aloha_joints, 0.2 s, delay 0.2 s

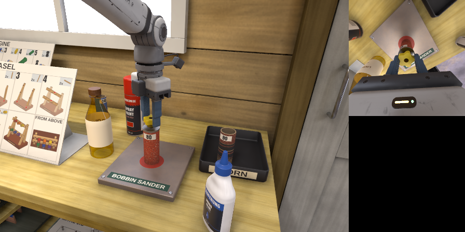R joints 18 24 92 0 64 -154, 577 -170 155, 0 -1 -100, -69 -72 1, 38. Torso joints 492. Camera 25 -279 418, 91 8 -41, 9 -100 2
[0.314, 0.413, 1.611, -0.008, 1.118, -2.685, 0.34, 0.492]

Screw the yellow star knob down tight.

[0.313, 0.416, 1.607, -0.004, 1.124, -1.911, 0.25, 0.492]
